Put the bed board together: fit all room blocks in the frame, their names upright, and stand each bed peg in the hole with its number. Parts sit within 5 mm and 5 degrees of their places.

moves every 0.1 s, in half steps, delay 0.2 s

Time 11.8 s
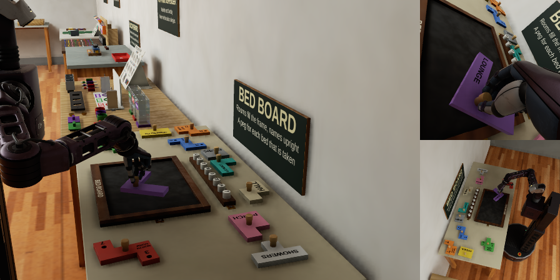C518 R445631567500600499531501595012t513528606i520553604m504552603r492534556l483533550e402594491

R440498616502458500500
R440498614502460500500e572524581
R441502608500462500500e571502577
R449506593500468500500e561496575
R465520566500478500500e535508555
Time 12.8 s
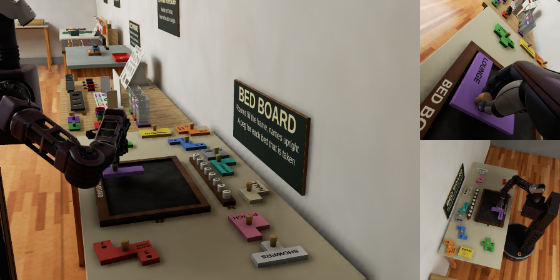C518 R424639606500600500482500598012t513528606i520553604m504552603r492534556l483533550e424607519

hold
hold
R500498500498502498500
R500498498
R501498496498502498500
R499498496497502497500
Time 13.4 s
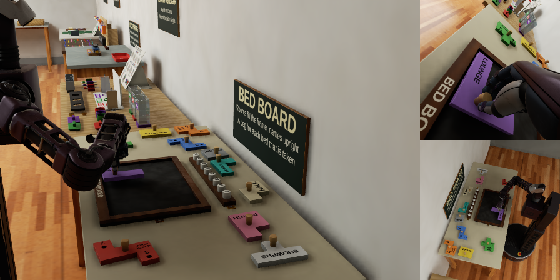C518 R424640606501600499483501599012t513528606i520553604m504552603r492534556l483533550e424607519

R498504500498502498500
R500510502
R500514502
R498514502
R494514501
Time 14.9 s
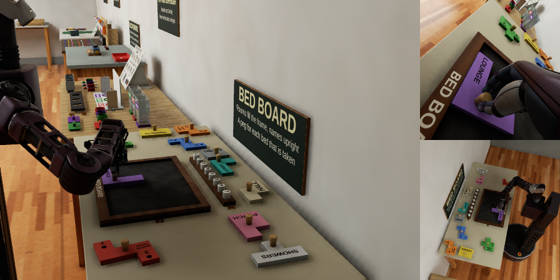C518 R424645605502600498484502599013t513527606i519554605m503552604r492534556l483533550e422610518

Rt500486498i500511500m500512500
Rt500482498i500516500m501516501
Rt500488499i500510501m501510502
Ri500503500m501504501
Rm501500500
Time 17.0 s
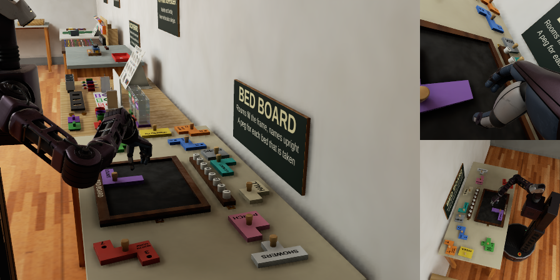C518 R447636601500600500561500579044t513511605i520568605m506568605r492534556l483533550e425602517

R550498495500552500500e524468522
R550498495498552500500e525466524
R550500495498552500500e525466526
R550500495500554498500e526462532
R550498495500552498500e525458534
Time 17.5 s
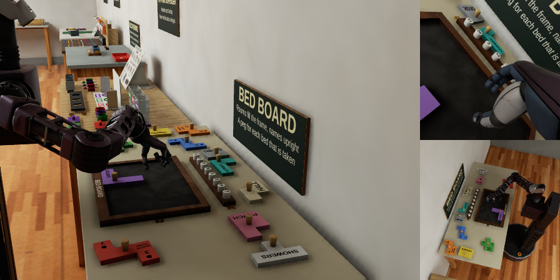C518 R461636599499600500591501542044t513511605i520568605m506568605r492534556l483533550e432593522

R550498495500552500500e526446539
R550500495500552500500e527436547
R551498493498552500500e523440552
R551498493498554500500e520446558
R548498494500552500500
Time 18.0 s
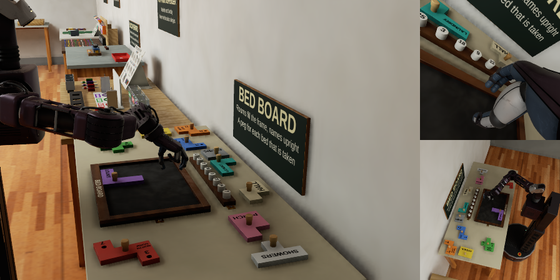C518 R475637597500600500600500495044t513511605i520568605m506568605r492534556l483533550e438579534

R546498496500546498500
R538496496500538498500e508468549
R525498497500528500500e505474540
R513498499500516500500e503490523
R502500500e501500506
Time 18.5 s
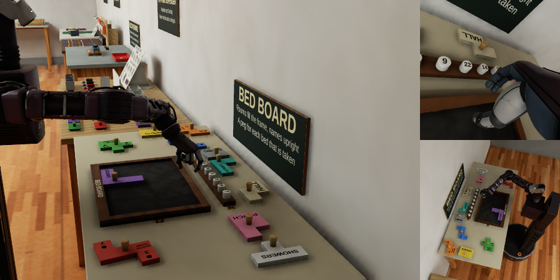C518 R488637595500600500589500455044t513511605i520568605m506568605r492534556l483533550e441571547

Re501500504
hold
hold
R498498502 B502503502
B510510506
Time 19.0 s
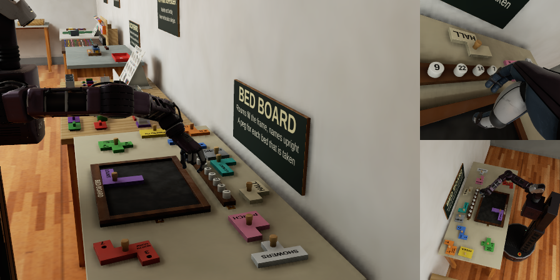C518 R489637595500600500587500451044t513511605i520568605m506568605r492534556l483533550e441570548

B520520512
B529531518
B535538523
B539542526
B539543526
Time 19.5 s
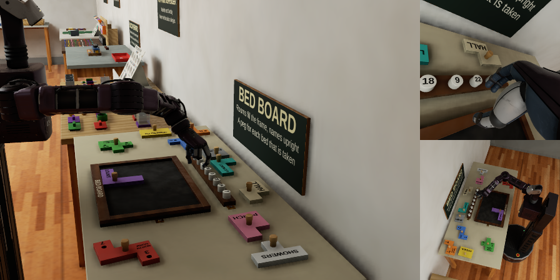C518 R496636613500600501589500455044t513511605i520568605m506568605r492534556l483533550e453570567

B537541524
B531535521
B524526516
B515515510
hold
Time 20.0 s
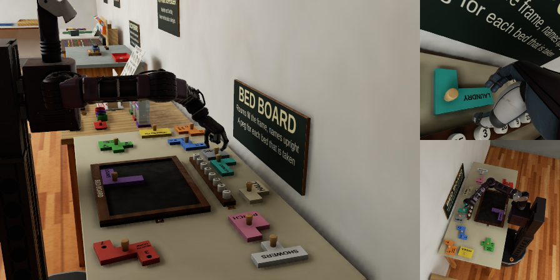C518 R510637652500600500593500463044t513511605i520568605m506568605r492534556l483533550e469570600

hold
hold
hold
hold
hold
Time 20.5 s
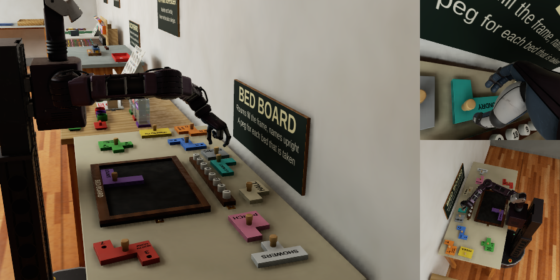C518 R510636655500600500593500464044t513511605i520568605m506568605r492534556l483533550e470570602

hold
hold
R498512502t500505500i500495500m500495500e500496510
R499526504e499498514
R499538504t500505500m500495500e500504520
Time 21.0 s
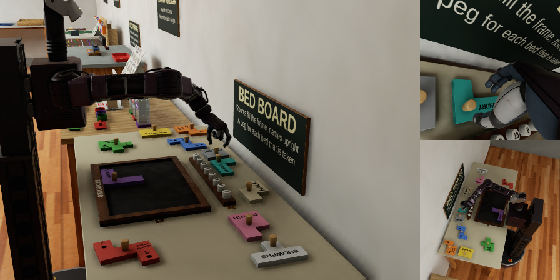C518 R511637656500600500593500464044t513511605i520568605m506568605r492534556l483533550e470570602

R499542504t500504500i500496500m500495500e499506522
R498538502t499500500i500501500m499500500e499508514
R498530502t500506499i500497500m500497499r500500499l500500499
R496516501t500503500m500499500l500499500
R498504502t501508499i500496500m500496500l500500499
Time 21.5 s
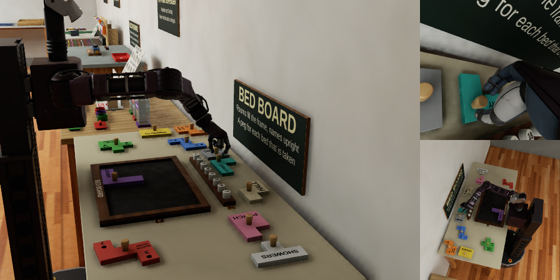C518 R511647656500600500593500464033t512517605i520562605m505561605r492534556l483533550e470572607

Rt500499500i500499500m500500501l500500501
Rt500498500
Rt500505500i498496500m498495500r500500501
Rt501512500i499492499m498491497
Rt501512499i499492498m499491496
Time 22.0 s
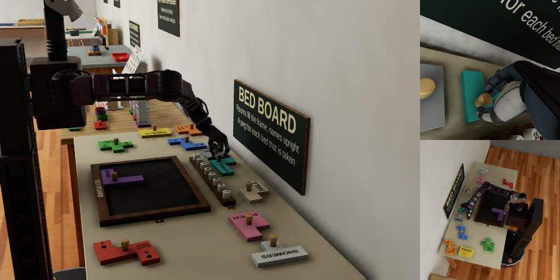C518 R511648656500600500593500465025t513521604i519558605m505558605r492534555l482533550e470573607

Rt502513498i500491498m500491496
Rt501516496i499491497m500491496
Rt501518495i499491497m500491496
Rt500519494i499491497
Rt500520494
hold
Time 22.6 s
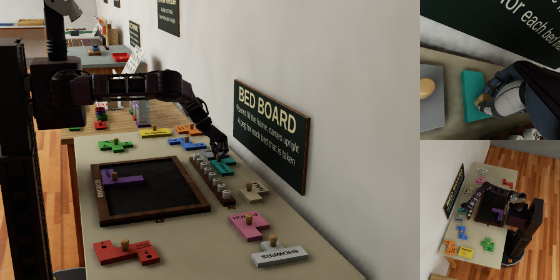C518 R511648656500600500593500465011t513529606i519553605m502551603r492534556l482533551e470573607

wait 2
R498480500
R498458500
R498438502500498500500e496446499
R496432501500496500500e493436496
R491442496500486500500
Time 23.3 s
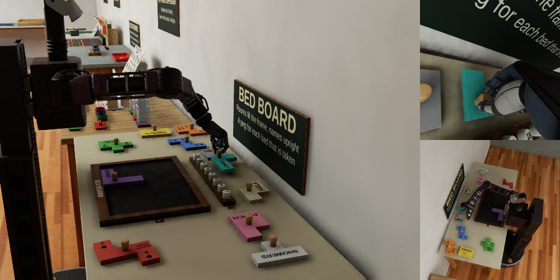C518 R511641656500600501594501465011t513529606i519554605m502551603r492534556l482533551e470567606

R486462491498474500500
R481478484498462500500
R478486481500454500500
R476490480500448500500
R474494480500446500500
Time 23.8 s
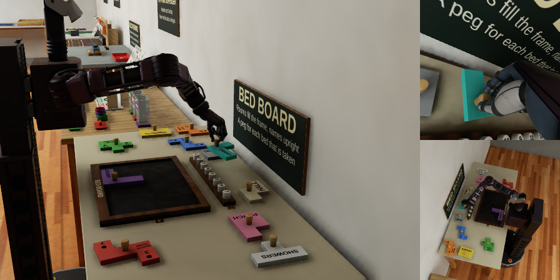C518 R507631652500600500600500495011t513529606i519554605m502551603r492534556l482533551e468558595

R474496480500446500500
R474498480500446500500
R474498478500446500500
R474498478500446500500e483510437
R474498480500446500500e483518439
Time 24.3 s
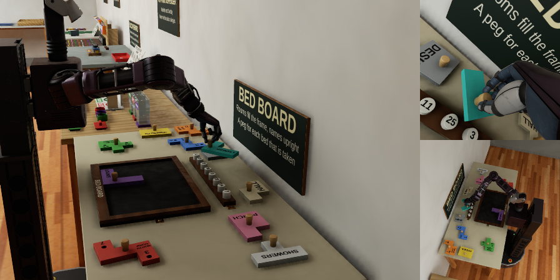C518 R501631647500600500592500539011t513529606i519554605m502551603r492534556l482533551e466558578

R474498480500446500500e482516445
R476500480500446500500e481514449
R474500478500444500500e482512459
R474500478500444500500e482518459
R476498480498446500500e485518466
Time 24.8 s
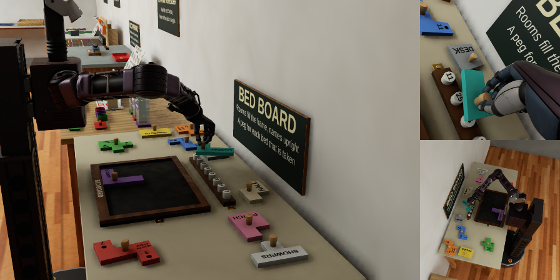C518 R495631641499600500562500579011t513529606i519554605m502551603r492534556l482533551e461561564

R476498480498446500500e486518470
R474498480500444500500e487518475
R474500480500444500500
R474498480500444500500
R474498480500444500500
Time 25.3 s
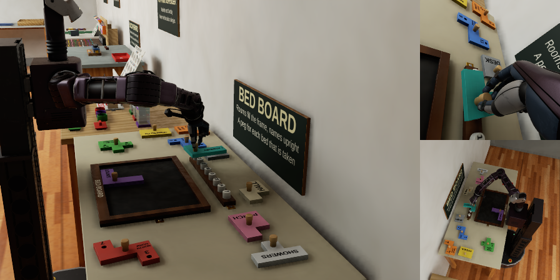C518 R489631636500600500517500599011t513529606i519554605m502551603r492534556l482533551e457567557

R474498480500444500500
R474500480500446498500
R474500480500446498500e502506502
R476500478500444500500
R476498480500444500500
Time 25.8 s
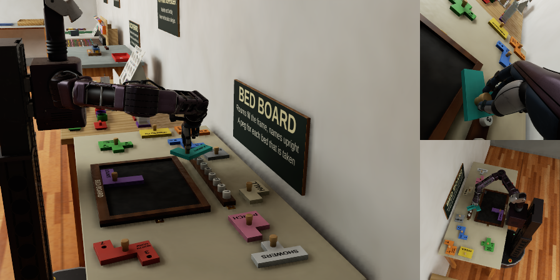C518 R482631630500600500468500595011t513529606i519554605m502551603r492534556l482533551e457572555

R474498480500446500500
R474500480498446500500e508496512
R474502480498446500500e511494517
R476504480498446500500e509488516
R477506483500450500500e510484519
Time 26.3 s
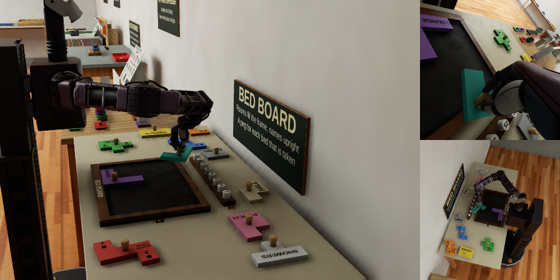C518 R476631624500600500426500567011t513529606i519554605m502551603r492534556l482533551e459572558

R479508483500456500500e510480519
R484518488500470500500e509488516
R489528494498482500500
R494534499498492500500
R498534502
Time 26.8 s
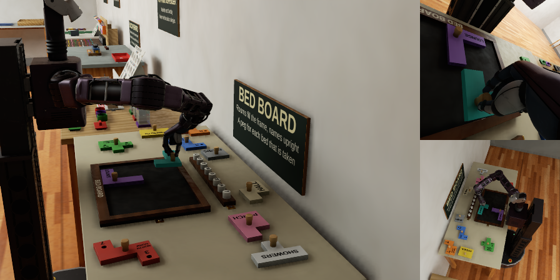C518 R472635620500600500408500539011t513529606i519554605m502551603r492534556l482533551e461569562

R498524502
R498508500500500500500
hold
hold
R498496502501500496500
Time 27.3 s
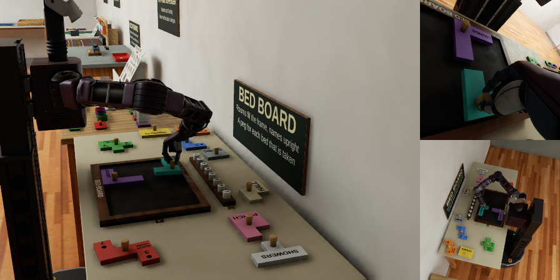C518 R472641620500600499407500538011t513529606i519554605m502551603r492534556l482533551e462572563

R500494502503500495500
R500494500504500493500
R500496500504502493500
R498502502
R498510502
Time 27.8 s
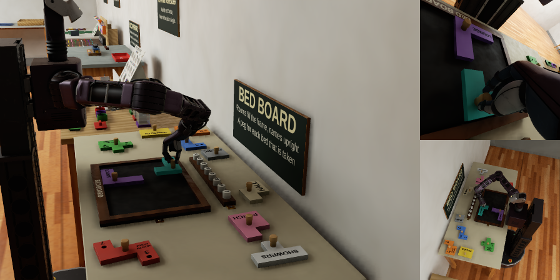C518 R472640620505600502408504538011t513529606i519554605m502551603r492534556l482533551e460571561

R498514502
R500514502
R502512502
R503510503
R503508503
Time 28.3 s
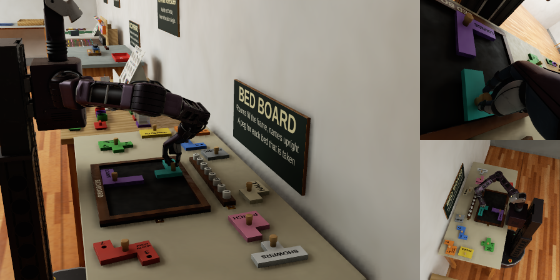C518 R472643620505600502408504539011t513529606i519554605m502551603r492534556l482533551e461573562

R502506502
hold
R498500502
hold
hold
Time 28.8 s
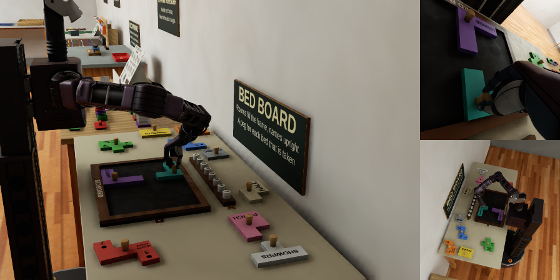C518 R473645620505600502408504539011t513529606i519554605m502552603r492534556l482533551e461574562

Rt500510497i499495498m501496498
Rt500501500i500499500m500499500
Rt500498500i500502500m500502500
Rt500496500i500504500m499504500
Rt500486498i500511500m500512500
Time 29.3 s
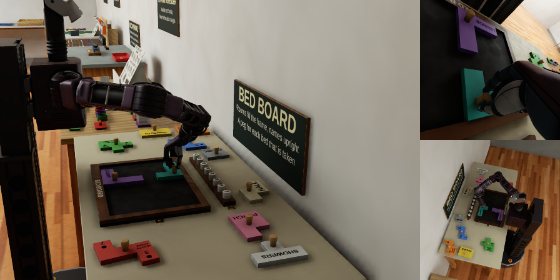C518 R473645620505600502408504539014t513527606i519555605m502553604r492534556l482533551e461574562

Rt500481498i500517500m501517501
Rt499486499i501510501m503511502
Rt499494499i501502500m503504501
hold
Rt500501500
